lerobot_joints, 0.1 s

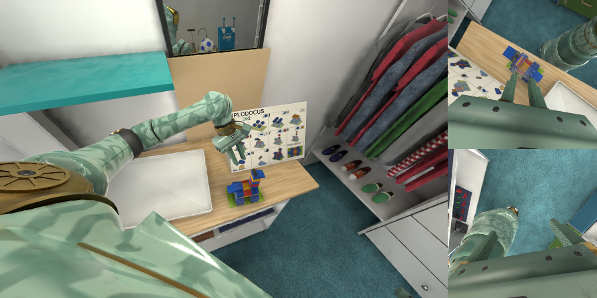R joints -15 -2 19 118 141 124 119, 247 -329 -4, 0 0 -100, 0 -100 0, 110. L joints 49 44 -45 107 116 -108 -30, 436 171 220, -2 -44 -90, -92 36 -16, 25. Torso joints 409. Base. Head 31 47. Camera 111 41 646, 58 35 -73, 51 -86 0
{"right_j1.pos": -14.6, "right_j2.pos": -2.2, "right_j3.pos": 18.8, "right_j4.pos": 117.9, "right_j5.pos": 140.9, "right_j6.pos": 123.8, "right_j7.pos": 119.1, "right_grip.pos": 100, "left_j1.pos": 48.8, "left_j2.pos": 44.2, "left_j3.pos": -44.5, "left_j4.pos": 107.1, "left_j5.pos": 115.6, "left_j6.pos": -107.9, "left_j7.pos": -30.4, "left_grip.pos": 22, "t1.pos": 408.9, "forward.pos": 0.0, "left.pos": 0.0, "turn_left.pos": 0.0, "pan.pos": 31.0, "tilt.pos": 47.0}

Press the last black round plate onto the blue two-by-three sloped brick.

{"right_j1.pos": -14.6, "right_j2.pos": -2.2, "right_j3.pos": 18.7, "right_j4.pos": 117.9, "right_j5.pos": 140.9, "right_j6.pos": 123.8, "right_j7.pos": 119.1, "right_grip.pos": 100, "left_j1.pos": 43.3, "left_j2.pos": 47.6, "left_j3.pos": -39.1, "left_j4.pos": 105.9, "left_j5.pos": 117.4, "left_j6.pos": -101.3, "left_j7.pos": -33.4, "left_grip.pos": 22, "t1.pos": 408.9, "forward.pos": 0.1, "left.pos": -0.1, "turn_left.pos": 0.0, "pan.pos": 30.8, "tilt.pos": 47.0}
